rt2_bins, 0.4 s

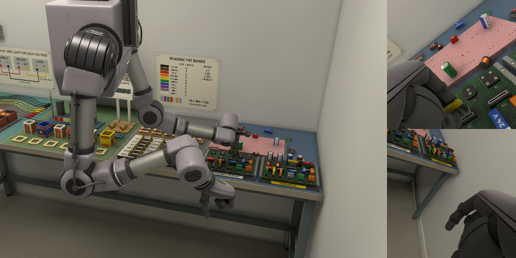R 369 -215 157, 1 0 -100, 82 58 1, 27, tips 15 18 124, 23 75 126, 5 43 74, -11 40 66, -27 37 59. L 493 358 45, 3 3 -100, -24 -97 -4, 3, tips 15 -38 124, 21 -56 126, 5 -56 125, -12 -43 56, -28 -40 51. Base. Camera 277 -1120 844, 2 91 -42, 100 -1 3

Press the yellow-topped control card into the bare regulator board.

0 128 128 128 128 128 128 185 128 128 128 128 128 128 128 128 128 128 128 128 128 128 128 128 128 124 128 128 128 255 128 128 128 128 128 128 128 128 128 128 128 128 128 128 128 128 128 128
